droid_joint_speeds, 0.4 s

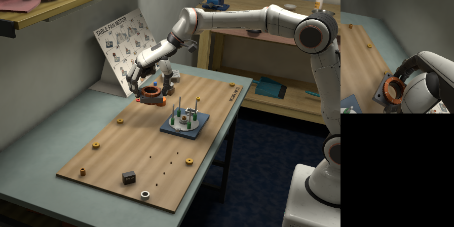R joints 12 22 81 16 61 -74, 734 -34 130, 2 1 -100, 86 51 2, 75, tips 21 18 177, 34 114 178, 9 114 178, -14 60 80, -31 59 72. Torso joints 335. Base. Camera 213 1103 766, 31 -81 -50, -92 -38 4

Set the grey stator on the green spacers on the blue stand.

[-0.01, -0.34, 0.33, -0.11, -0.17, 0.43, 0.56, 0.000, 0.000, 0.000, 0.000, 0.000, 0.000, 0.000, 0.000, 0.000, 0.000, 0.000, 0.000, 0.000, 0.000, 0.000, 0.000, 0.000, 0.000, 0.000]
